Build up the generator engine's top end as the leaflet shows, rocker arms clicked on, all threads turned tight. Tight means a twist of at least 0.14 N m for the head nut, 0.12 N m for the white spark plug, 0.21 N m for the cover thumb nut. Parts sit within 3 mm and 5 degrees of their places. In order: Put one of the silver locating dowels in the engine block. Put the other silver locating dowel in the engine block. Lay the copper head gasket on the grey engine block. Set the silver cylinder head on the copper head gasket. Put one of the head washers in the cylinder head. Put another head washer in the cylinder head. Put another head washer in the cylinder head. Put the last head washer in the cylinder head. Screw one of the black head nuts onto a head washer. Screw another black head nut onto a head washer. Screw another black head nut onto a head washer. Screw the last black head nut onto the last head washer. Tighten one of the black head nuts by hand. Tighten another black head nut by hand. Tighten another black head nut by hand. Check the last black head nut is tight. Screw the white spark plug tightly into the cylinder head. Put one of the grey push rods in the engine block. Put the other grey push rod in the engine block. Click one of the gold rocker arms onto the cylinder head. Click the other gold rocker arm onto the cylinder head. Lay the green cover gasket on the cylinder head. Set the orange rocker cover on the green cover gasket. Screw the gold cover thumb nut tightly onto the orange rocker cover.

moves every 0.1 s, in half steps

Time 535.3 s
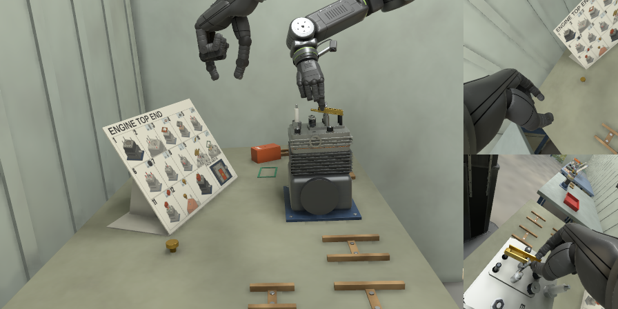C516 R554545501516599499490500401000t513533603i514545604m505538553r491535547l482535543e614478543 L500512402500600500591500458014t512479604i512441606m505463562r492467556l482467550e541473319

hold
hold
Rt500506498i501494497
Rt499498502i499502502m500499510r500498509l501497508
hold
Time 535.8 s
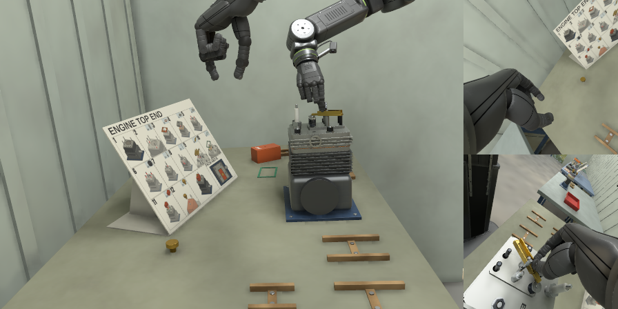C516 R554546501516599499490500401000t513533603i514544604m505537557r492534551l482533546e614478543 L500512402500600500591500458014t512479604i512441606m505463562r492467556l482467550e541473319

Rt500500502i500501502
Rt500502501i500497500
Rt500495501i499507500
Rt500489500i499513499
Rt500487500i499514499
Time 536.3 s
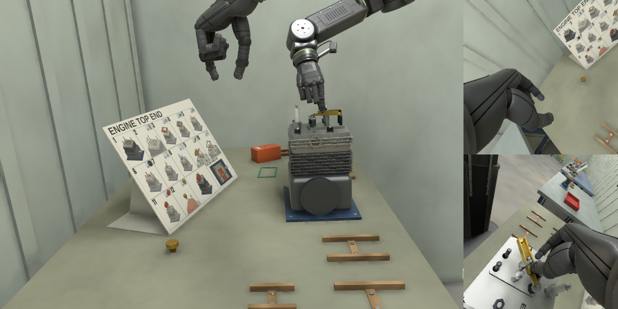C516 R554546501516599499490500401003t513529604i513552605m505537563r491534555l482532550e614478543 L500512402500600500591500458014t512479604i513441606m505463562r492467556l482467550e541473319

Rt500489500i499507500
Rt500492500i499501500
hold
Ri500498500
Rt502498501
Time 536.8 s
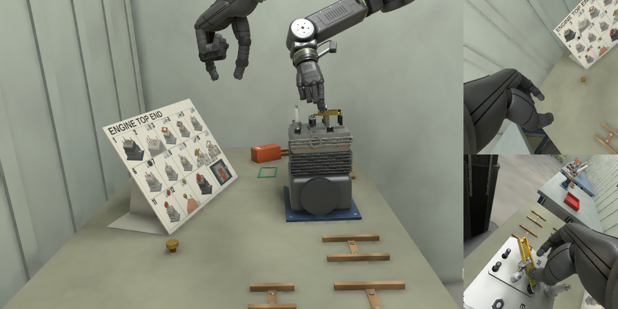C516 R554546501516599499490501400012t512521604i513556605m506537562r491534555l482532550e614478543 L500512402500600500591500458014t512479604i513441606m505463562r492467556l482467550e541473319

Rt501501501
Rt501502501
hold
hold
Rt500501500
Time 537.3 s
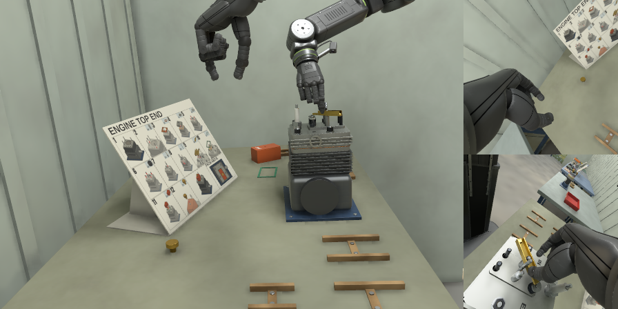C516 R554546501516599499490500401011t512522605i513555605m505537562r491534555l482533550e614478543 L500512402500600500591500458014t512479604i512441606m505463562r492467556l482467550e541473319

hold
Rt500502499
hold
R501498498
Rt501502500
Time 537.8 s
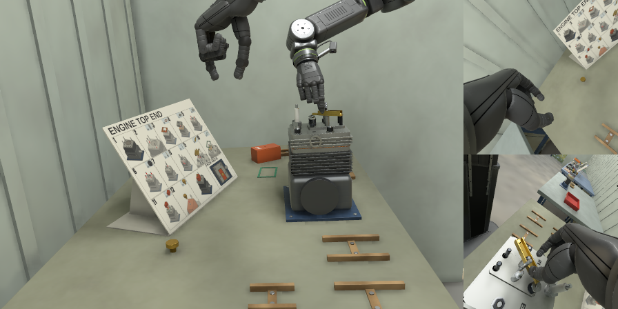C516 R554546501516599499490500401010t512523604i513555605m505537562r491534555l482533550e614478543 L500512402500600500591500458014t512479604i512441606m505463562r492467556l482467550e541473319

hold
hold
hold
hold
hold
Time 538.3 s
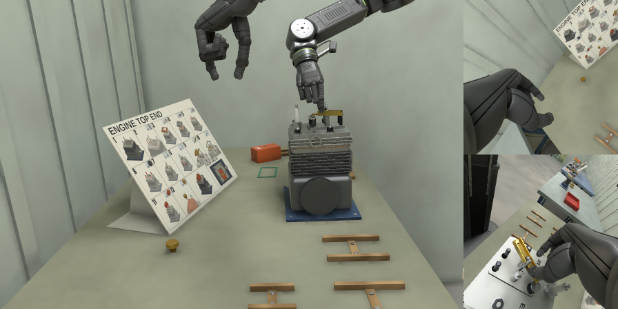C516 R554546501516599499490500400010t512523604i513555605m505537562r491534555l482533550e614478543 L500512402500600500591500458014t512479604i512441606m505463562r492467556l482467550e541473319

hold
R503500497
R501500496t502502500
R500500494
R498500493
R496500493
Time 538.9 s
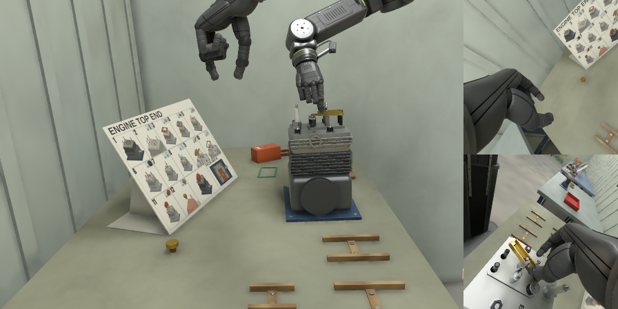C516 R553546500516599499490501400010t513524605i513555605m505537562r491534555l482533550e613478543 L500512402500600500591500458014t512479604i512441606m505463562r492467556l482467550e541473319

R496500493
R498500493
R498498493t499500500
R500498494
R500498494t499499500
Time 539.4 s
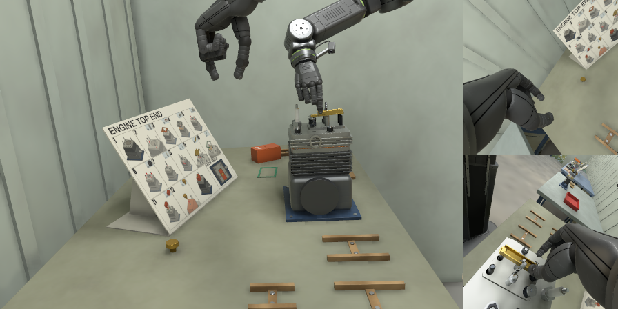C516 R553546499516599499490500401009t513525605i513555605m505537562r491534555l482533550e612479543 L500512402500600500591500458014t512479604i512441606m505463562r492467556l482467550e541473319

hold
hold
hold
hold
hold
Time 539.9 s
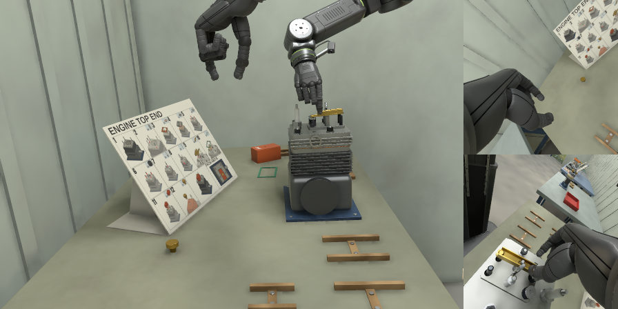C516 R552546498516599499490500401010t513524605i513555605m505537562r491534555l483533550e612479543 L500512402500600500591500458014t512479604i512441606m505463562r492467556l482467550e541473319

R502484501
R502468499
R503458490500496500500
R502460478499490502500
R500470454499476504500
